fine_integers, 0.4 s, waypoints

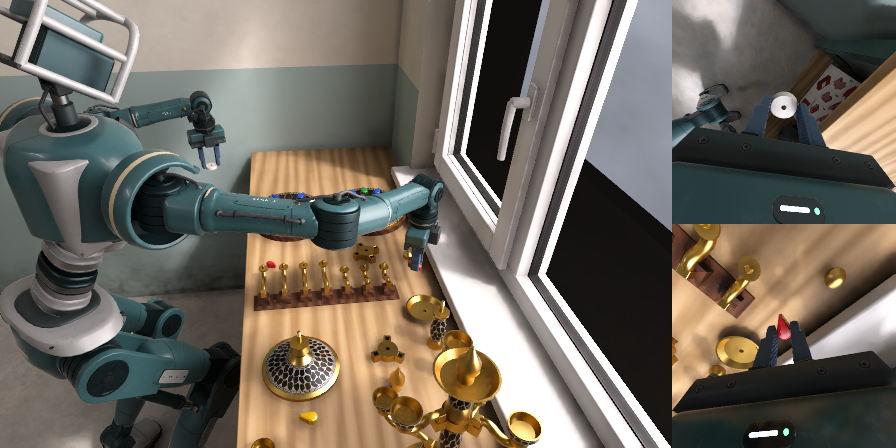R 508 -522 750, 1 0 -100, 97 25 1, 19. L 540 279 752, 0 0 -100, 90 -43 1, 36. Base. Camera -339 -916 1505, 65 50 -57, 61 -79 0
50810,-52184,74986,19224,24764,55,1867,53994,27877,75162,26525,16740,37,3646,0,0,0

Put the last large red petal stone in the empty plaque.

52573,-43532,76661,25980,17622,65,880,54002,27873,75162,26525,16738,36,2658,20,21,-3
